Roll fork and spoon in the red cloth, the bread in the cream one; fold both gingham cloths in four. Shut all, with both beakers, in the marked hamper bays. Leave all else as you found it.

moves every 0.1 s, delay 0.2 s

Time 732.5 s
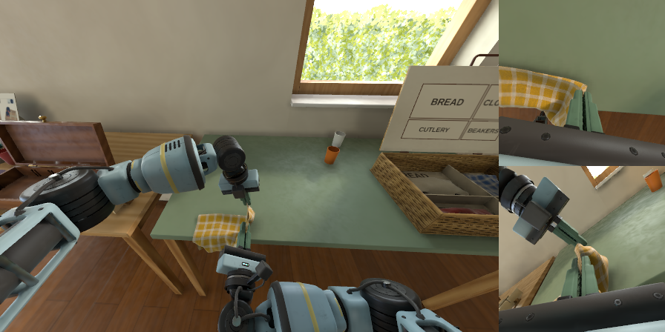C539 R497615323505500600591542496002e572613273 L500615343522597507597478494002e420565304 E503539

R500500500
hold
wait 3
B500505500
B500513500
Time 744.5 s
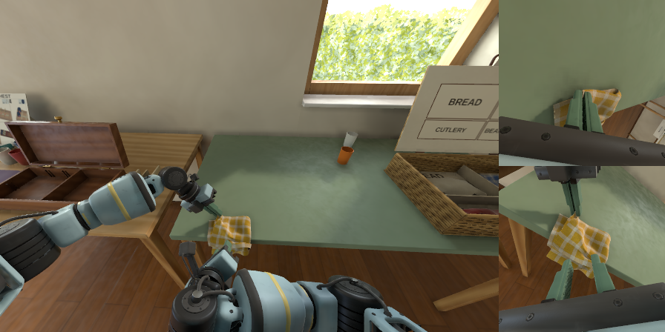C539 R481624310505560580573443538029e553610275 L475633345557582498582443496002e393582287 E503539

Re498469523
Re497467522
Re495466520
Re494465518
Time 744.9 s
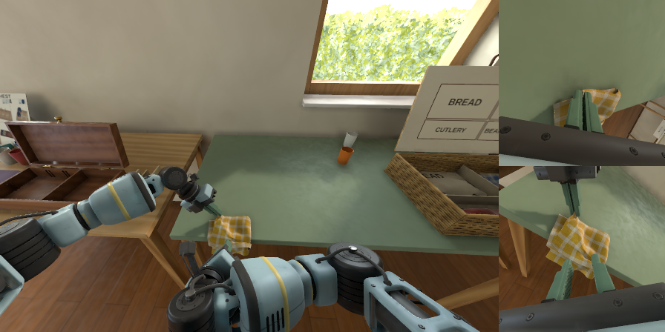C539 R481624310506560580573443537029e553597287 L475633345557582498582443496002e393582287 E503539

R500500500499501501500e492465515
Re490463514
Re488461512
R500500500e487462509
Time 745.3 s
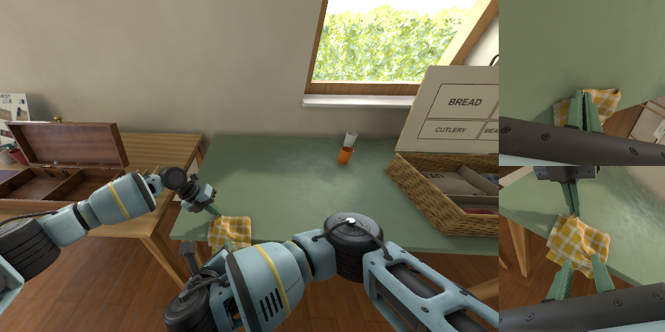C539 R481624310506560580573443537029e551582294 L475633345557582498582443496002e393582287 E503539

Re485461506
R500499501499500501520e487461504
R501497503495503505500e499472504
R503496505490506509500
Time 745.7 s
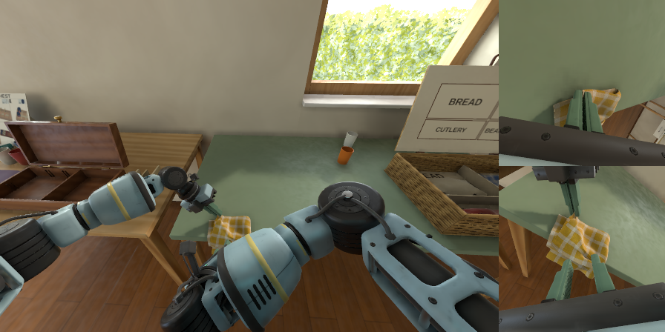C539 R482623310505560580574444537029e545565298 L475633345557582498582443496002e393582287 E503539

R504497508488509510500
R504499511488511509500
R503501513489512508500
R503501513489512508500
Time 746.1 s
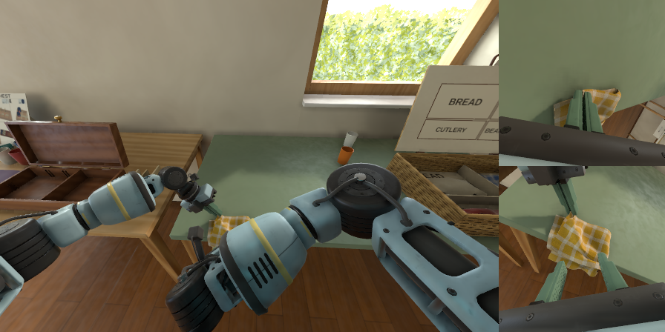C539 R483622312505570572582456537049e548559300 L475633345557582498582443496002e393582287 E503539

R503501512489512508500
R503500512489512508500
R503500512489512508500
R502500512489512508500
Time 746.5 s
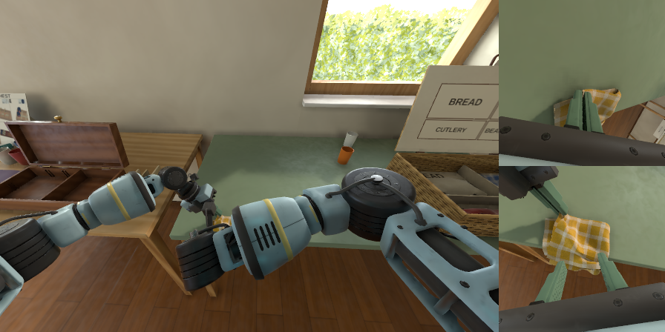C539 R484622318507581558592472527049e555562301 L475633345557582498582443496002e393582287 E503539

R502500512489512508500
R502500512489512508500
R503500512489512508500
R502501513490511508500
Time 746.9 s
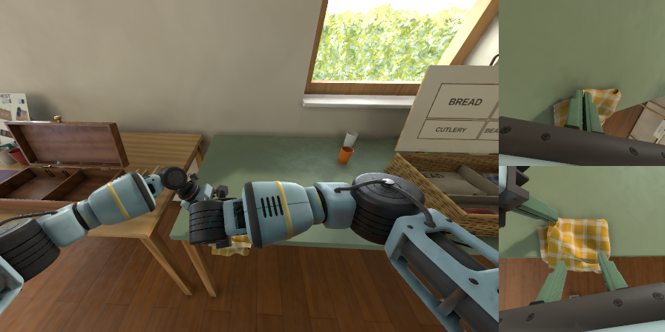C539 R485622323506591542598487513049e559564301 L475633345557582498582443496002e393582287 E503539

R501508514492509506500
R501515514495506503500
R501517513
R501516510499500501500
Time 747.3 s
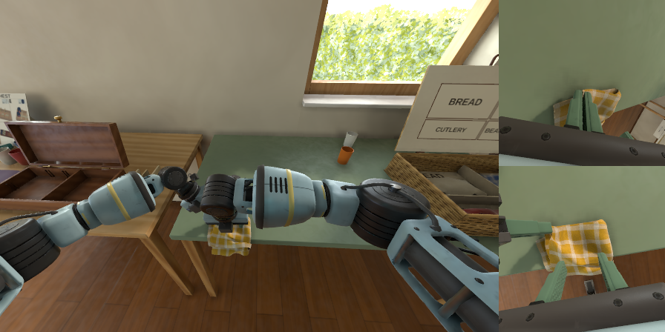C539 R486624328502596527600499498049e561568300 L475633345557582498582443496002e393582287 E503539

R500509505
hold
hold
hold
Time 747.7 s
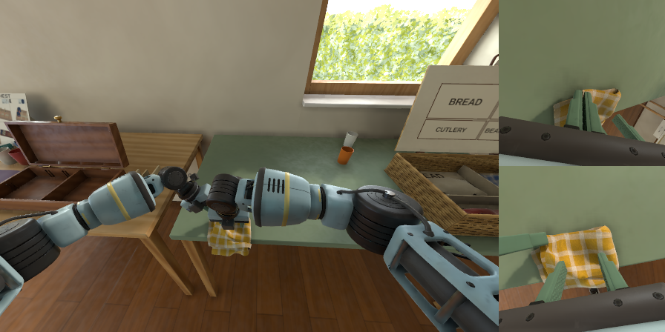C539 R486630332501597524600500496049e561571299 L475633345557582498582443496002e393582287 E503539

R500501501
R500502501
R500504500
R500505500
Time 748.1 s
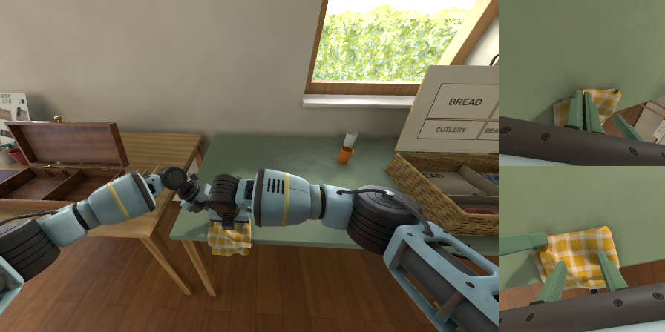C539 R486630333501597525600500496049e561571299 L475633345557582498582443496002e393582287 E503539

R499506500
R499506500
R499506500
R500506501
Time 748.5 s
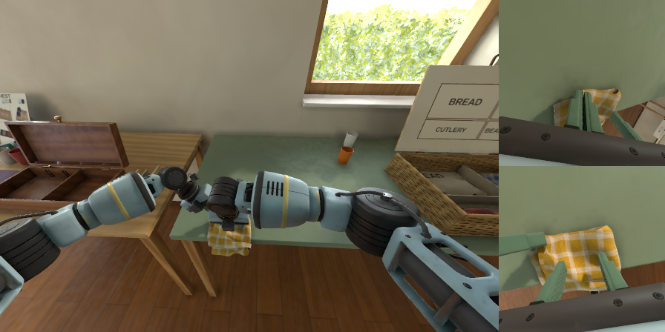C539 R486632332501597525600500496049e561572299 L475633345557582498582443496002e393582287 E503539

R500506501
R500506500
R499506500
R499506500
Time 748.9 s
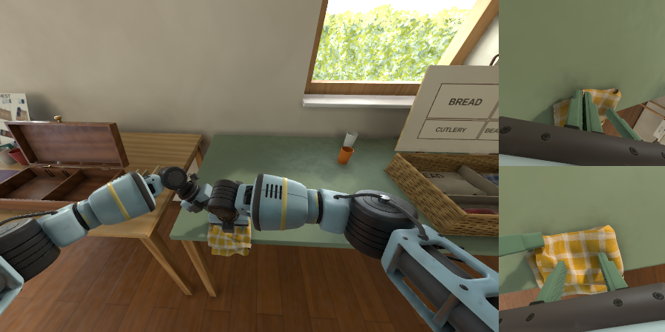C539 R486634333501597525600500496049e560573299 L475633345557582498582443496002e393582287 E503539

R499505500
R500503500501501500500
hold
R500500500500500500500
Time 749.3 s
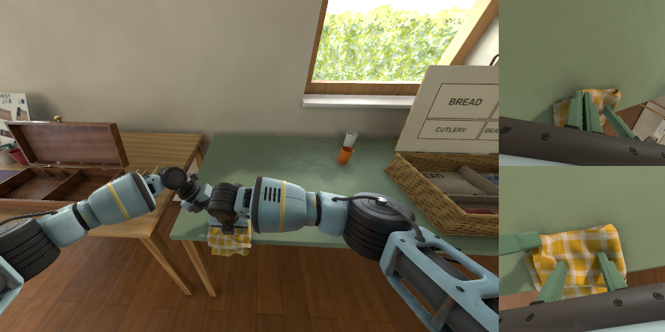C539 R486637333501597525600500496049e560574298 L475633345557582498582443496002e393582287 E503539

hold
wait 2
R500501501
hold
hold
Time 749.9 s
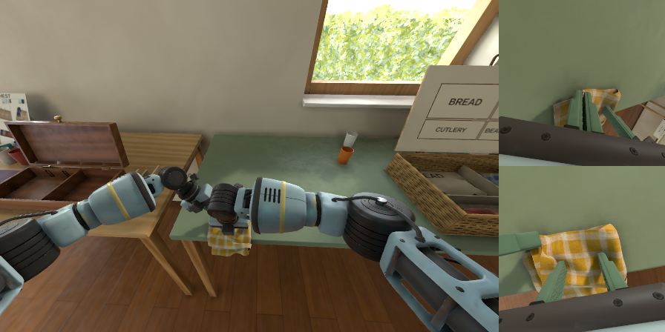C539 R486637332501597525600500495049e560574298 L475633345557582498582443496002e393582287 E503539

R500501500
R500502500
hold
hold
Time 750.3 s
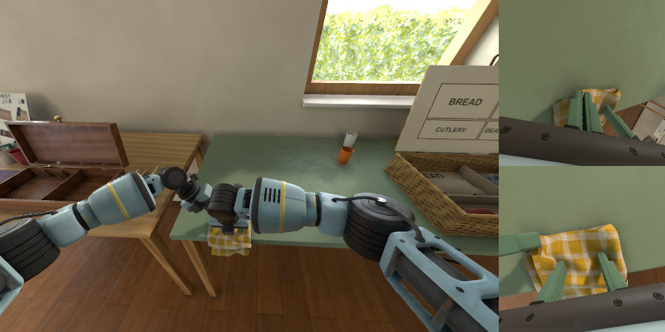C539 R486637333501597525600500495049e560575298 L475633345557582498582443496002e393582287 E503539

R500501501
hold
hold
hold
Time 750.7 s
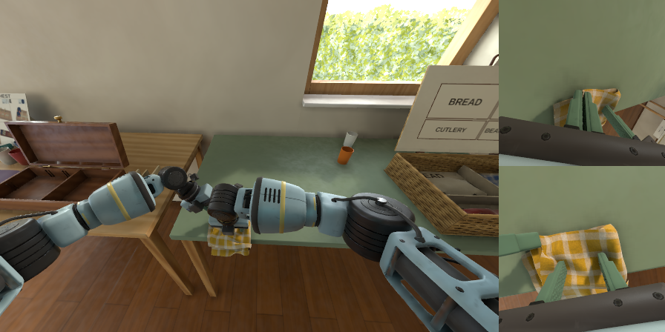C539 R486637333501597525600500495049e560575298 L475633345557582498582443496002e393582287 E503539

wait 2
L500500499499500501511
L499499499499500502500
L500498500
hold
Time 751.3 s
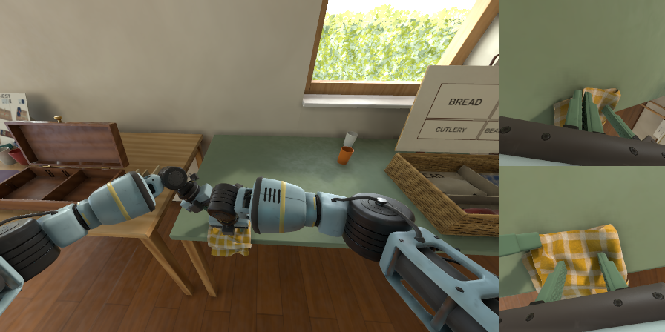C539 R486637333501597525600500495049e560575298 L475633345557582497582443496010e393582287 E503539

hold
hold
hold
hold
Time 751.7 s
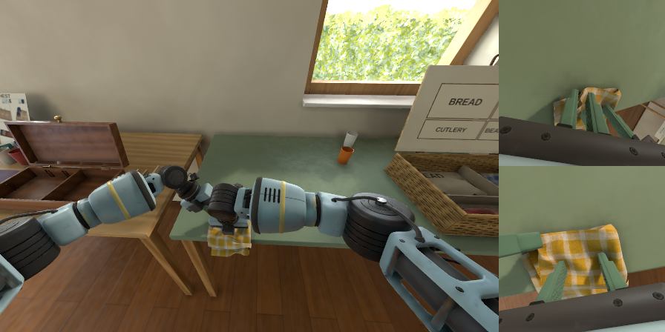C539 R486637333501597525600500495049e560575298 L475632344556583497583444496013e393581288 E503539

hold
L501501500
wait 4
L494493501e496493500
L489484503
L483475504
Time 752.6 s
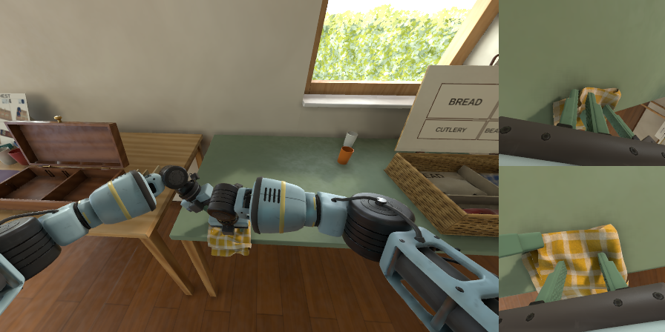C539 R486637333501597525600500495049e560575298 L475633344556583497583444496013e394581288 E503539

L480472502500499501500
L477470497499497504500
L477470492498496508500
L477470489498496510500
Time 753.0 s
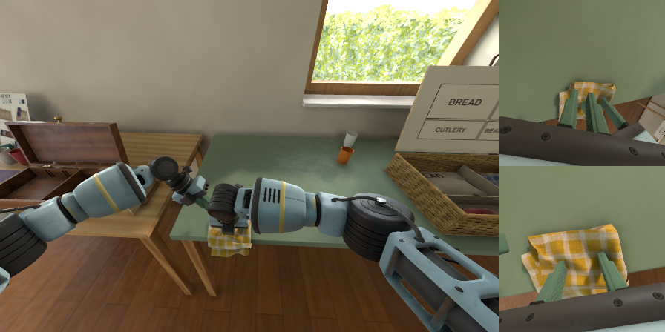C539 R486637333501597525600500495049e560575298 L468624346555583498583445497013e389576287 E503539

L477471488498496510500e486477495
L479473485498495509500
L482475480499494509500
L487480473500493508500
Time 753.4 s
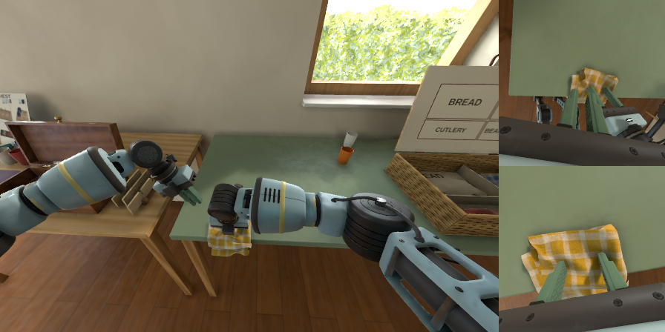C539 R486637333501597525600500495049e560575298 L458611341544590499590456503013e382567284 E503539

R500501500 L491483468500493507500
L492484467500492507500
L492483467500492508500
L492484466501492508500
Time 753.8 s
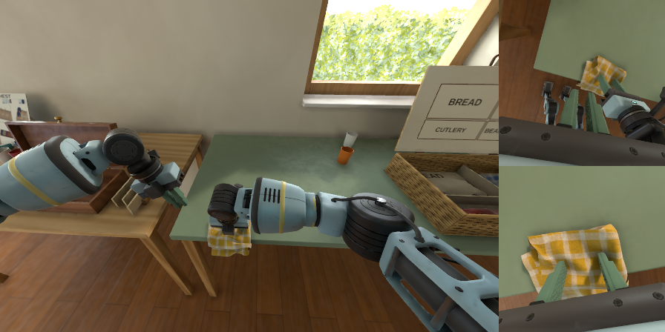C539 R486637333501597525600500495049e560575298 L452602330533595502594467513013e376561279 E503539

L492484466501492507500e489486488
L492483466500492507500
L492484467500493507500
L494487472500494506500
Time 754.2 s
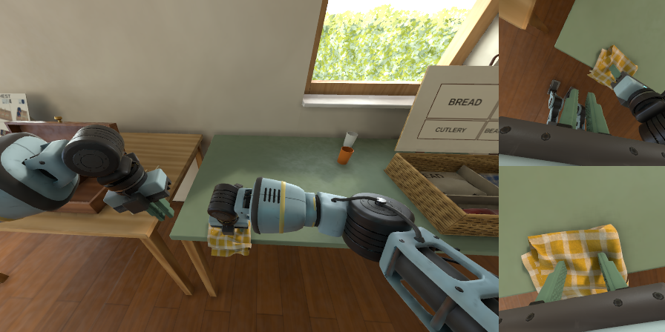C539 R486637333501597525600500495049e560575298 L448595315521597508594478524013e371556274 E503539

L495490480500495504500
L497495489
L499498497499499501500
L500500500
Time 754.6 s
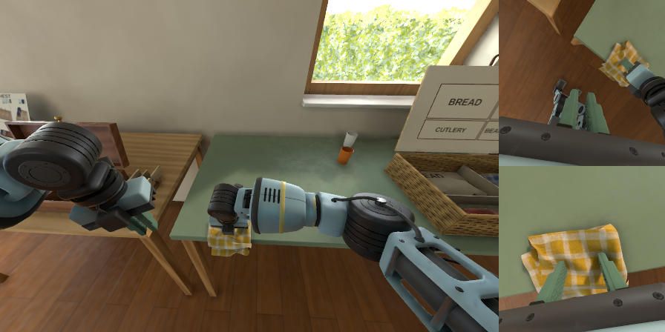C539 R486637333501597525600500495049e560575298 L445589303511599510593486533013e368552271 E503539

hold
hold
hold
hold
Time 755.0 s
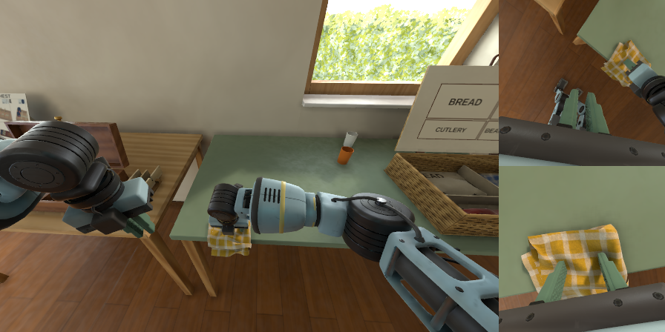C539 R486637333501597525600500495049e560575298 L445589302510599509593487534013e368552271 E503539

hold
hold
hold
R500501501
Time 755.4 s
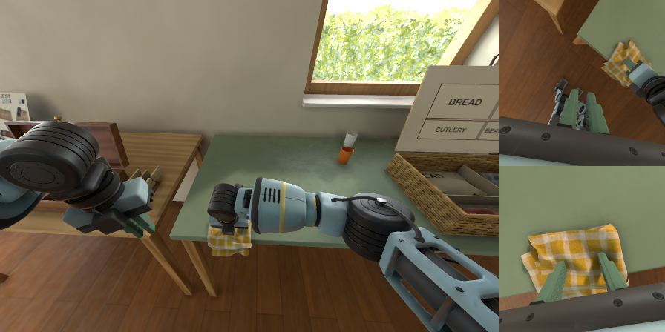C539 R486637333501597525600500495049e560575298 L445589302510599509593487534013e369552271 E503539

R500501503499500500500
R500501506
R501501509498500500500
R501500510498500500500
R502499510498500500500
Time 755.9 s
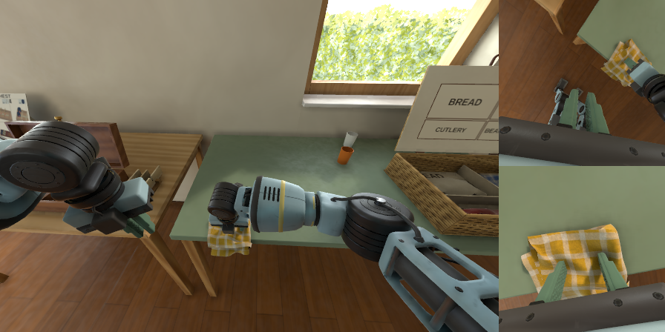C539 R486637334501597524600500495049e559575298 L445589302511599509593487534013e369552271 E503539

R502499509498500500500
R501500510497500500500
R501500510
R501501509498502500500
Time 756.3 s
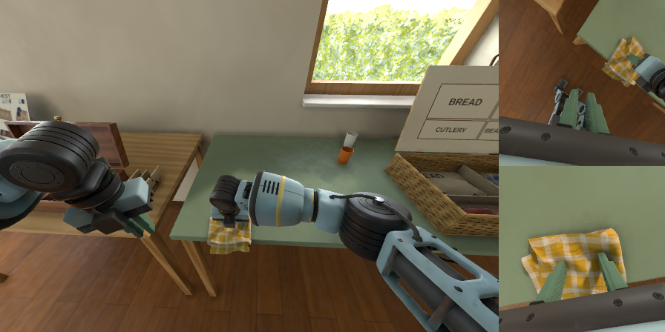C539 R486637338501598521600500495049e558574298 L445589302510599509593487534013e369552271 E503539

R502501509498503500500
R503502510498504501500
R503502510498505501500
R503502509498505501500
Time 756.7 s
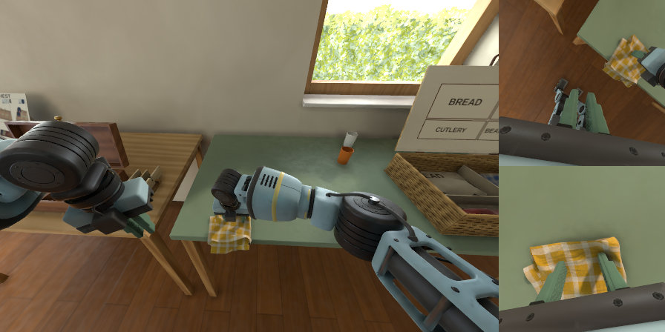C539 R487637342501598517600500493049e555574298 L445589302510599509593487534013e369552271 E503539

R503501509498504501500
R503501510498504501500
R503501509498504501500
R502500507499504500500
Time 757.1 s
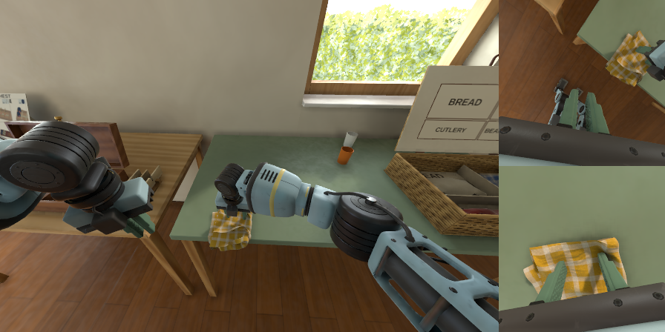C539 R488637346501599514599501486049e553574298 L445589302511599509593487534013e369552271 E503539

R501500505
R501500503500501500500
hold
hold
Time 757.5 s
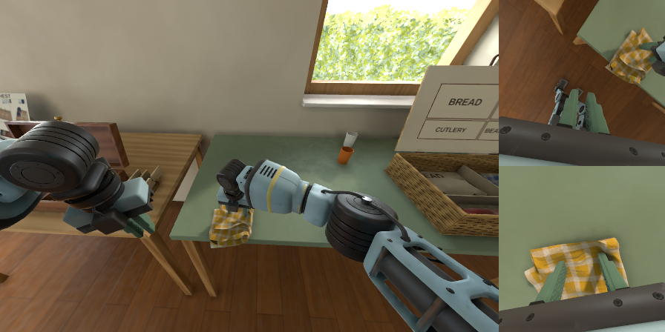C539 R489637349502599512598501481049e551573298 L445589302510599509593487534013e369552271 E503539

hold
hold
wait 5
L503505506499497498487
L505510513497493496500
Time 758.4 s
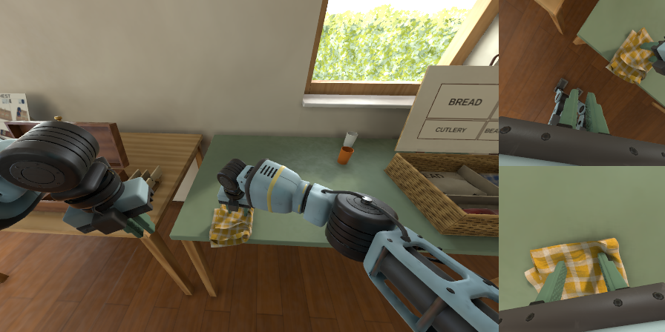C539 R489637349501599512598501481049e551573298 L445589302511599509593487534013e369552271 E503539

L507515520495489495500
L509518525494487493500
L510519527494485493500
L509519527494485493500
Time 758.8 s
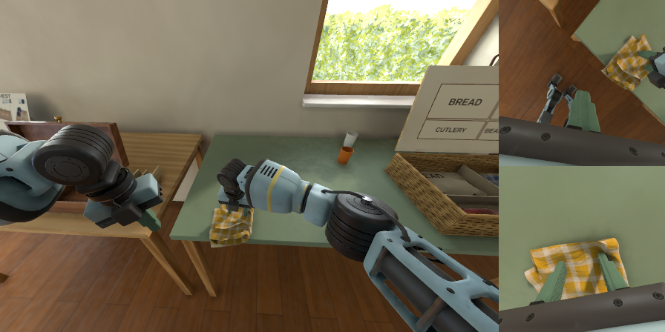C539 R489637349501599512598501481049e551573298 L448593309516599505587484546000e370554273 E503539

L509519527494485493500e507508508
L510520527494485492500
L510519527494485492500
L510519527494485493500
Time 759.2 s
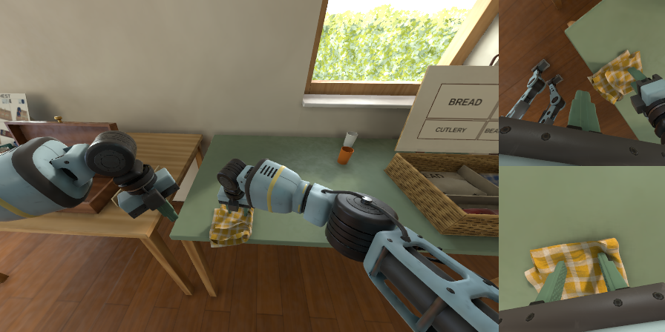C539 R489637349501599512598501481049e551573298 L452601320526597500573480566000e373559277 E503539

L510519527494485493500
L510519525494485493500
L512519519493485493500
L513518513493485494500
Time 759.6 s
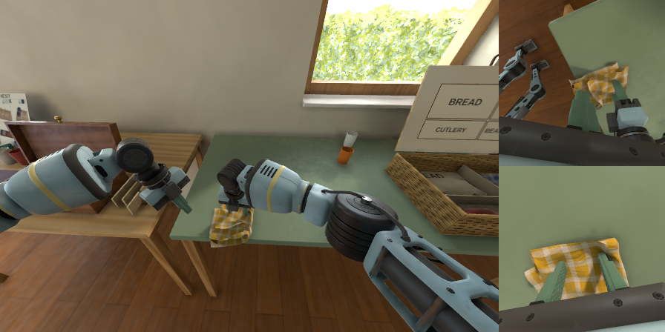C539 R489637349501599512598501481049e551573298 L456610332537593498554481582000e378564281 E503539

L513517510493485494500
L514518509492485494500
L514518510492486494500
L514518511492486495500e509509504
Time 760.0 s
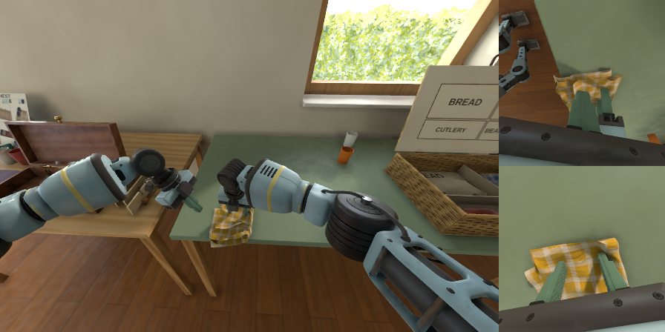C539 R489637349501599512598501481049e551573298 L462617338546589497532486594000e382570284 E503539

L513518511492485495500e509508504
L513518509493486495500
L511518506496491496500
L508517503498496498500
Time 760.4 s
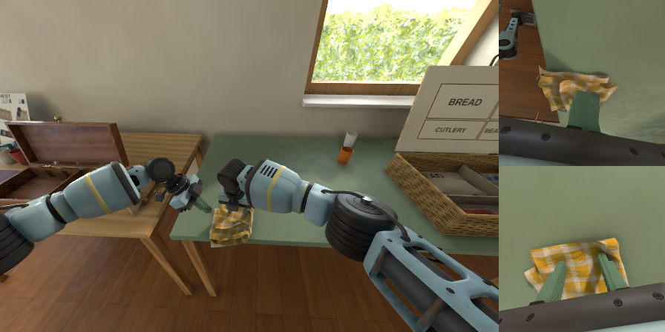C539 R489637349501599512598501481049e551573298 L468625343554584497511497599000e387574286 E503539

L505510501
L501504499
hold
hold
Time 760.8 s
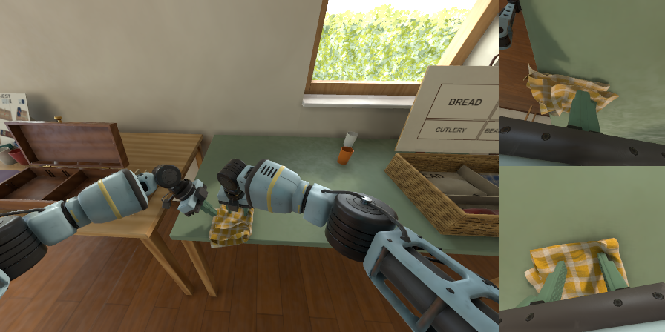C539 R489637349501599512598501481049e551573298 L471631344557582497505500600000e390578287 E503539

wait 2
L500502500
L500503500
L501505500
L501505501
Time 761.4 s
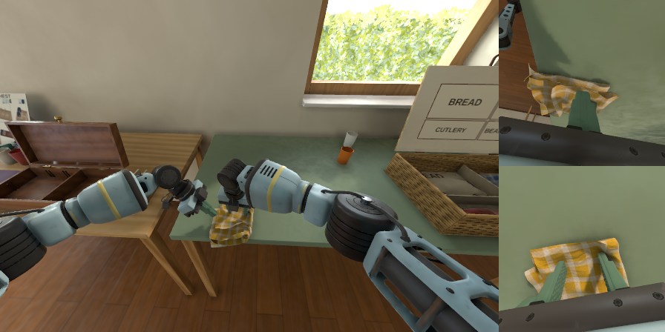C539 R489637349501599512598501481049e551573298 L471631344557582497505500600000e390579286 E503539

L501505500
L500504500
L500504500
L500505500
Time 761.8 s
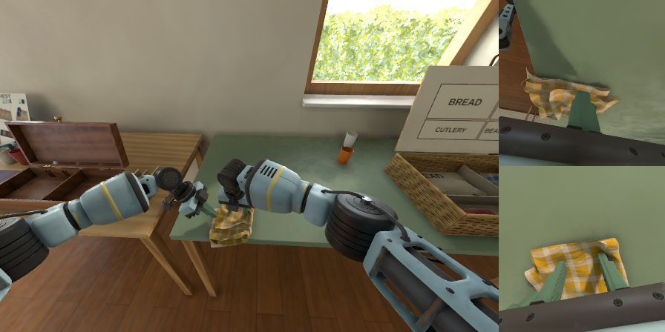C539 R489637349501599512598501481049e551573298 L471633344557582497505500600000e390579286 E503539

L501505500
L501504500500500501500
hold
L500500500500500500500
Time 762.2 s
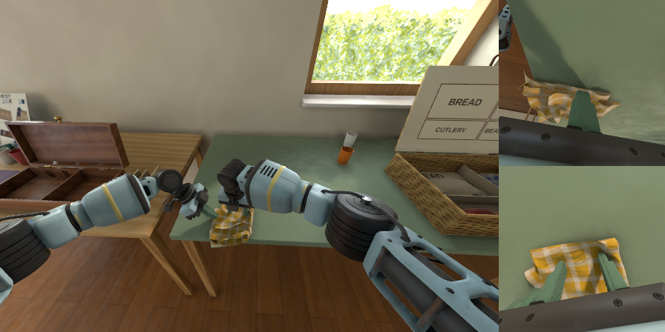C539 R489637349501599512598501481049e551573298 L471635344557582497505500600000e391580286 E503539

hold
hold
hold
hold
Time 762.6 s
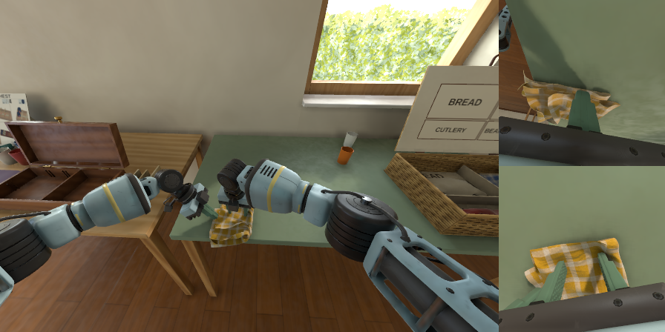C539 R489637349501599512598501481049e551573298 L471635344556583498505500600000e391580286 E503539

hold
L500501500
L500502500
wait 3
R500501499
R499501497500499501500
R499501496500498501500
R499501495500497500500
R499501495500497499500
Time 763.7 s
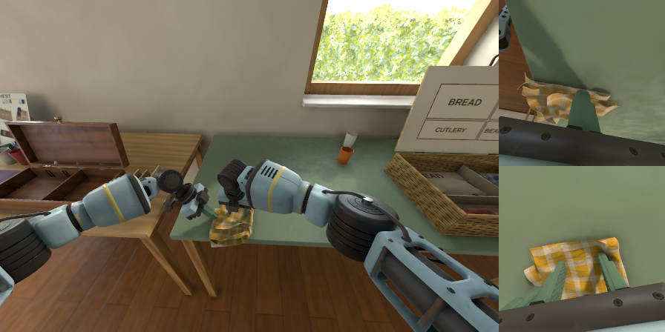C539 R489638348501599512598502482049e552573298 L471635344557582498505500600000e391580286 E503539

R499501495500497500500
R499501496500496500500
R499501496500496500500
R499501495500496500500
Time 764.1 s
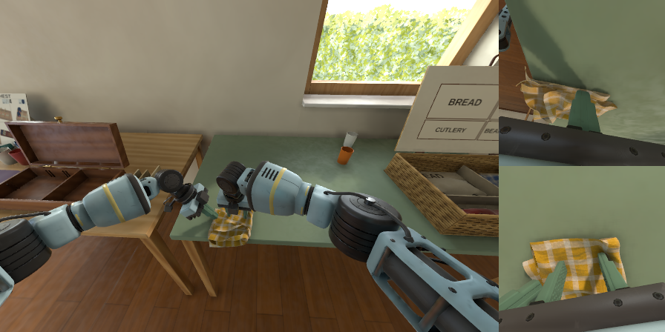C539 R489638346500599512599501486049e553574298 L471635344557582498505500600000e391580286 E503539

R500501495499497500500
R500501495499496499500
R499500496
R499500497500497500500
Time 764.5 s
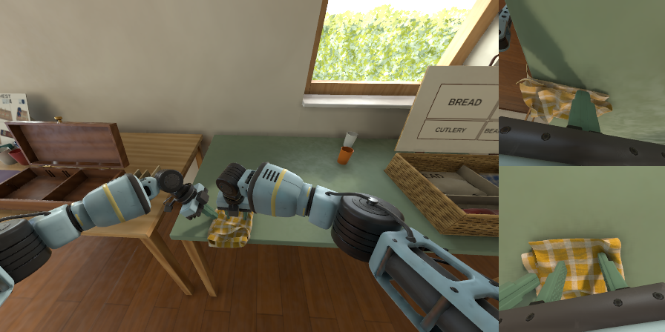C539 R488638344500599512600501492049e554574298 L471635344557582498505500600000e391580286 E503539

hold
R500501499
hold
hold
